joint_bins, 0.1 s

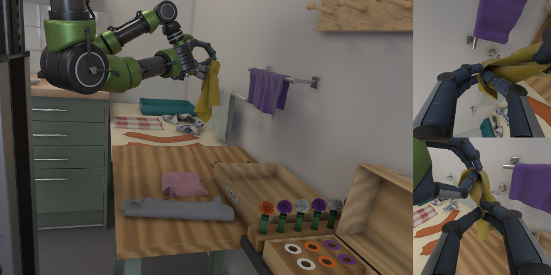R joints -43 -1 101 66 -46 33, 464 234 345, 70 67 -24, 69 -72 -1, 0, tips 0 -5 146, 12 5 148, -12 4 147. L joints 14 -14 137 8 -93 2, 513 300 393, 93 14 -34, -32 -19 -93, 0, tips 0 6 143, 12 -8 145, -12 -9 145. Torso joints 794. Camera 199 -919 455, 25 93 -28, 97 -23 10

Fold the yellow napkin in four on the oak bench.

128 128 128 128 128 128 0 128 128 128 128 128 128 128 128 128 129 128 128 128 128 128 0 128 131 129 128 126 129 128 125 129 128
